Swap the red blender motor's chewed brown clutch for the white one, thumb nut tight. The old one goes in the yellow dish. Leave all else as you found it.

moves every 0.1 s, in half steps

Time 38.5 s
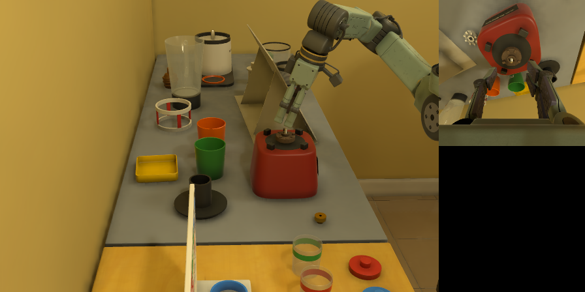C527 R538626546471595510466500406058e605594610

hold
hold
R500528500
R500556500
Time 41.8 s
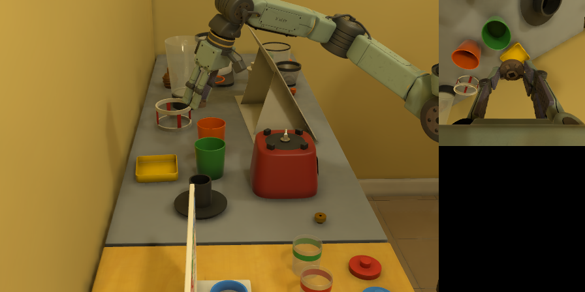C527 R479620556465593506446485417045e577592595

R380522520501516494500
R397536518506514483500
R412556515507512479500
R431590512507512479500
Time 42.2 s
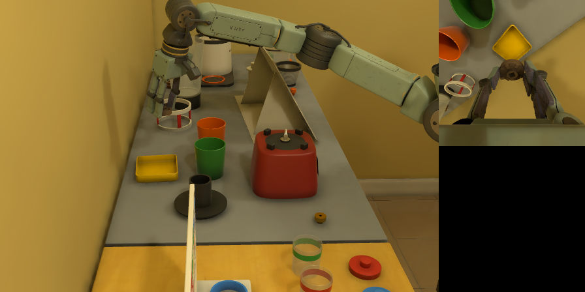C527 R458629559478597511436495423045e558593576

R455614507506508483500
R478624505
R493610502502502499500
R500582502
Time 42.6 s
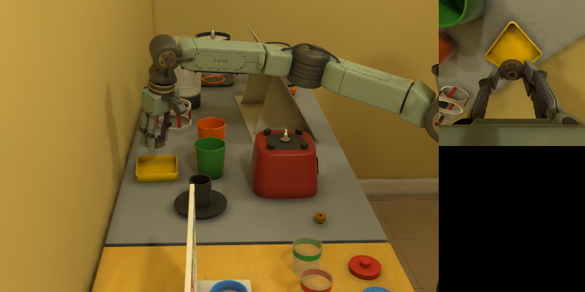C527 R454652560485598514434500425045e551604569

R500548498
hold
R501506502
R500500500
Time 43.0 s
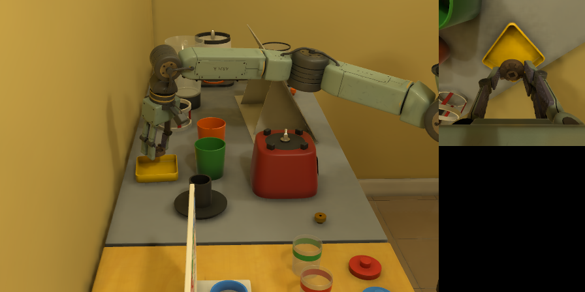C527 R454656560484598514434500425045e551607571

hold
hold
hold
R499530498
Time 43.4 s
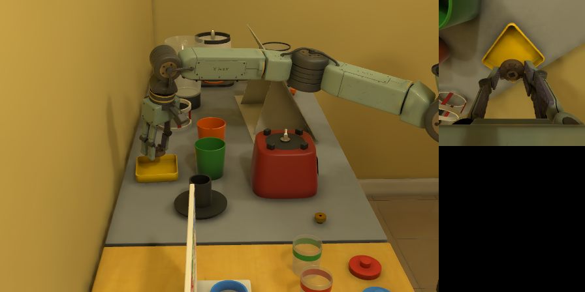C527 R454657560484598514434500425045e551607570

R499556496
R499560498
R498540500
R500522500
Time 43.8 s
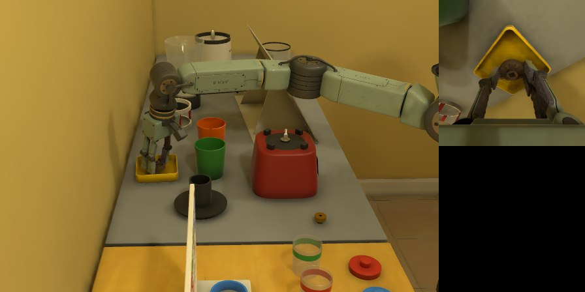C527 R454667559485598514434500425045e551612571

R500516500
R500508500
hold
hold
R500500500500500500510
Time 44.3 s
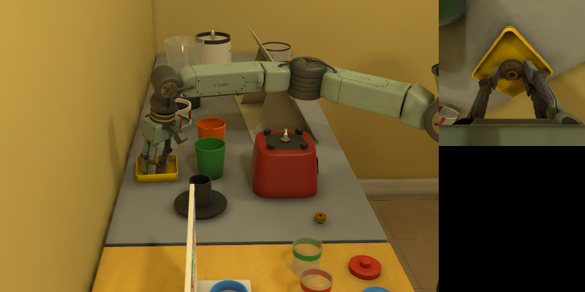C527 R454669559484598514434500425045e551613572

R500500500500500500509
hold
hold
hold
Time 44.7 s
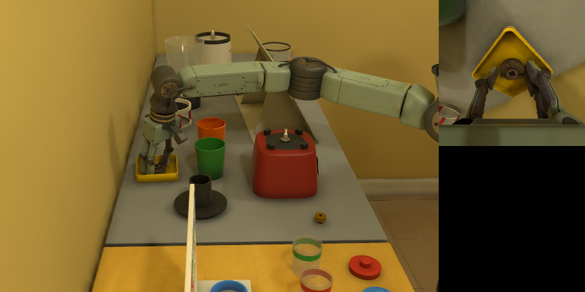C527 R454669559484598514434500425054e551613572

hold
R500486500
R500460500
R500426500
R500398498
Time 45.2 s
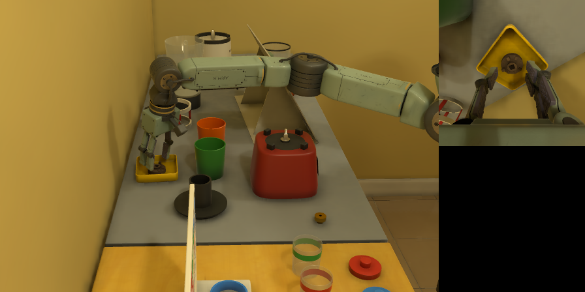C527 R454661559484598514434500425054e551609571

R509382498494508507503e509452504
R521376499489524520500
R543392502485536529500
R568414498480540532500
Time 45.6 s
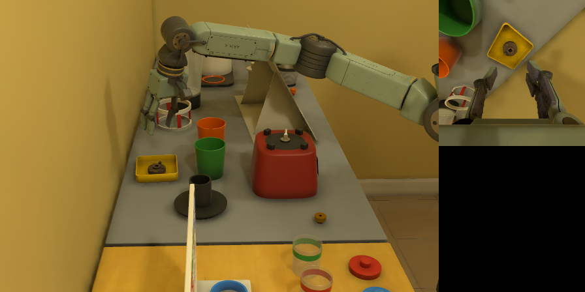C527 R458636559474596511424486436057e558599579

R594438496478546530500
R612462497477552519500
R623482495474558506500
R631494495473564500500
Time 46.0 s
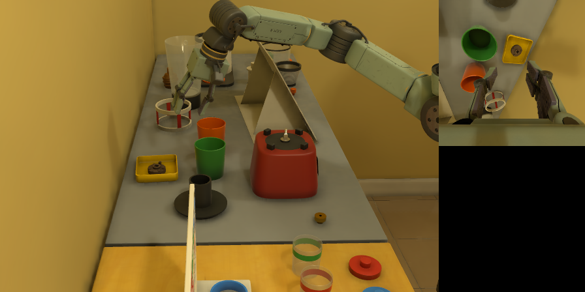C527 R480627558462592508411466471057e578596598

R632500500474566498500e578502550
R631502505474568498500
R628504515476568498500
R626504525478568497500
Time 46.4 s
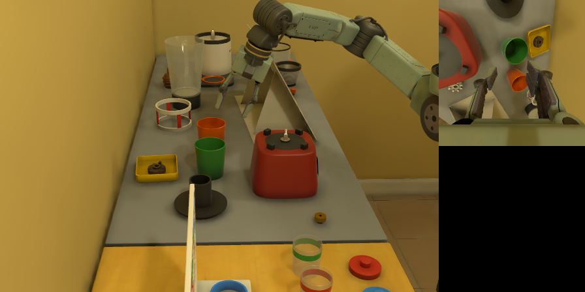C527 R508626559465593509409464522057e596595608

R623502536480568497500
R619502552482566498500
R614510563482562489500
R609526568480560474500e603484509
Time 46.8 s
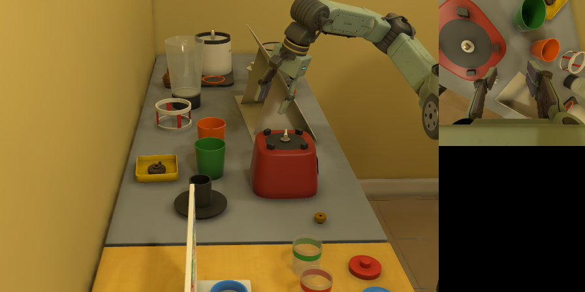C527 R533627569472595512430471565057e619596614

R594550562478554466500e582484502
R572582551476548463500e550514506
R548606532479536470500
R523610516488520483500
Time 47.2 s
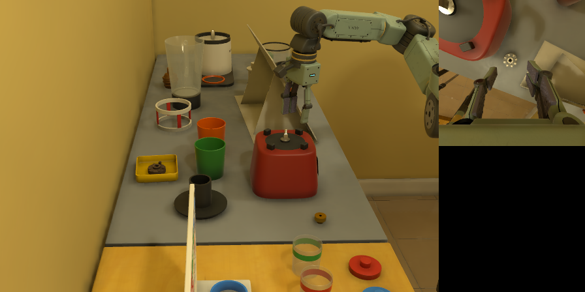C527 R548643579497600501453497588057e631598615

R509596504498508493500
R502568499
R500540500
R500518500
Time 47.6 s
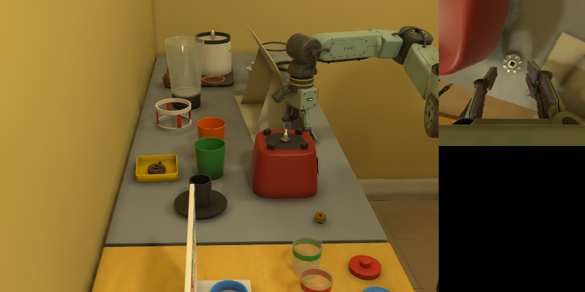C527 R550658580500600500456500590057e631605617

hold
hold
hold
hold
R500528500
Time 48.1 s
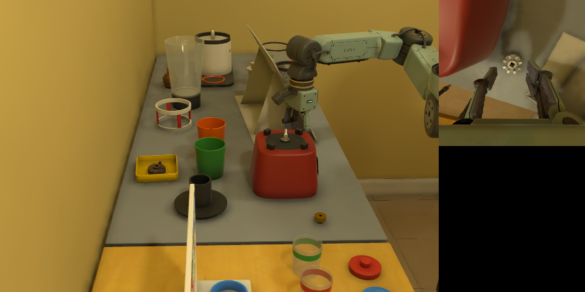C527 R549659580500600500456500590057e632606617

R500556502
R500558502
R500540500
R500524498
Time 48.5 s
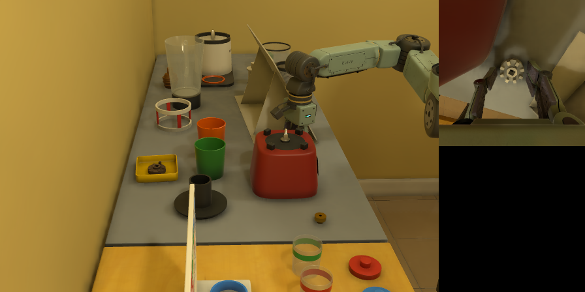C527 R549670580500600500456500590057e632611617

R500514500
hold
hold
R500500500500500500476
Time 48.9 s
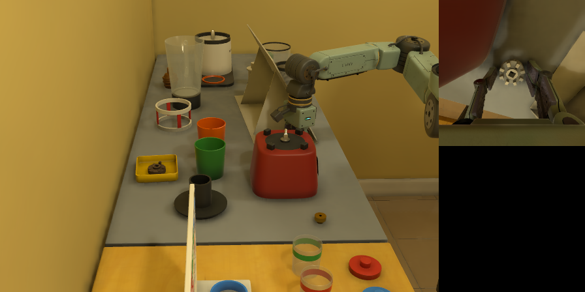C527 R549671580500600500456500590057e632611618

hold
hold
hold
hold
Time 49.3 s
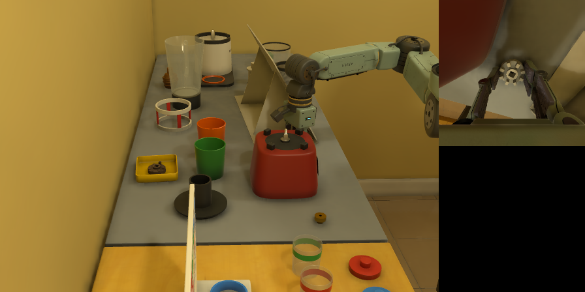C527 R549671580500600500456500590046e632611618

hold
hold
hold
hold
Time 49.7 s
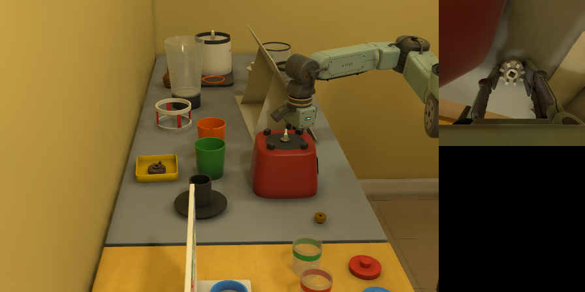C527 R549671580500600500456500590045e632611618

hold
R500470500
R500436500
R500400500
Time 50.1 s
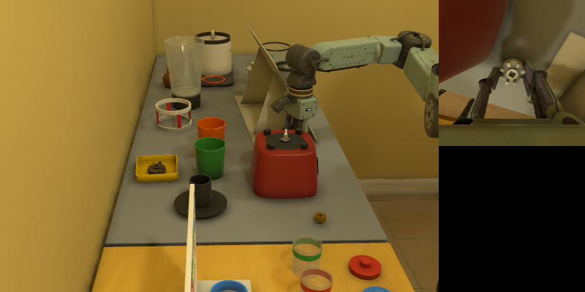C527 R549662580500600500456500590045e632608617

R500380500500498500500
R498368500501486502500
R499372498505472505500e502436484
R496388491510452511500e509432480
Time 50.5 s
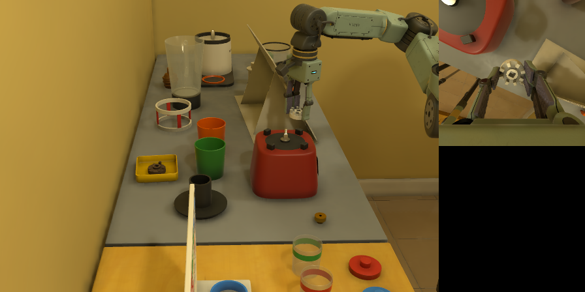C527 R549635580496600503444496583045e632595615

R492408482517436516500
R486428472522430520500
R482442463522428518500
R479456452518426509500
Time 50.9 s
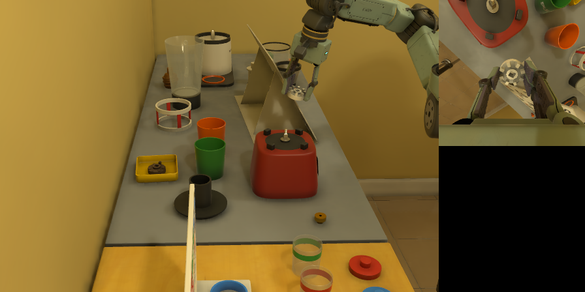C527 R546621573480597511412477543045e632589613

R477468443515424499500
R474484438507426489500
R475494434501426478500
R475506428499426471500e408488481
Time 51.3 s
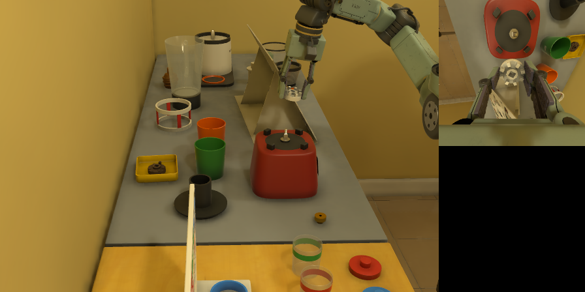C527 R541618560486599505401486490045e617589612

R476518428497430472500e420478474
R479536433495438478500e427496478
R482552448498452485500e439520489
R487556470498472493500
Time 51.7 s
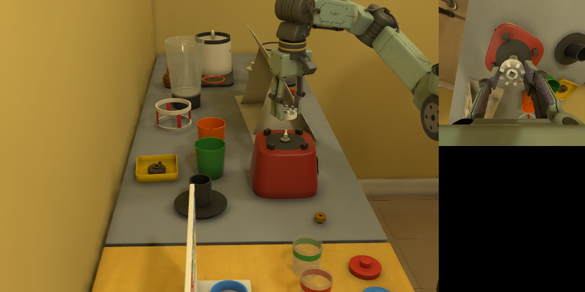C527 R537626547500600501413500451045e601588607

R495546486
R500524498
hold
hold
R500500500
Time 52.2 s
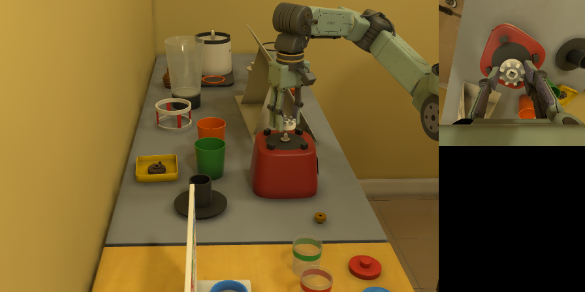C527 R536631546500600500414500449045e599592608

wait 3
R500502500
R501506502
R501508502500502500500
R502510500
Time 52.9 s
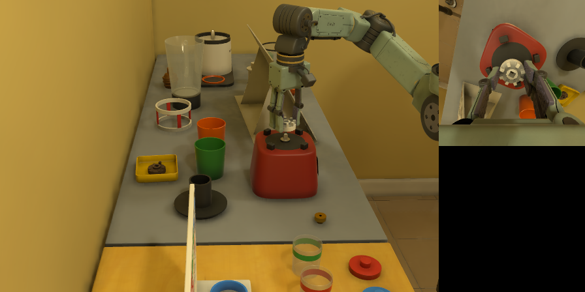C527 R537632547500600500413500450045e599592608

R500510500
R500512500
R500510500
R500510500
